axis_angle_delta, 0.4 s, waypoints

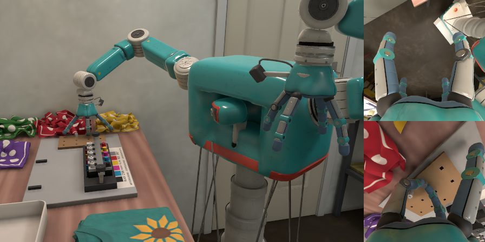R 319 -582 42, -1 -1 -100, 36 93 -1, 6, tips 0 -9 122, 92 0 112, 0 11 122, -90 0 114. L 316 333 302, 1 1 -100, 0 -100 -1, 126, tips 0 73 123, 73 0 123, 0 -73 123, -73 0 123. Base. Camera 817 598 488, -62 -73 -30, -77 64 3

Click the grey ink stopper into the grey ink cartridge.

right position: 0.2 1.8 4.8; gripper: 0.0; thumb: 0.0 2.0 -1.4; index: -0.8 0.0 0.6; middle: 0.0 -2.8 -2.1; ring: 0.7 0.0 0.4
left position: 0.0 0.0 0.0
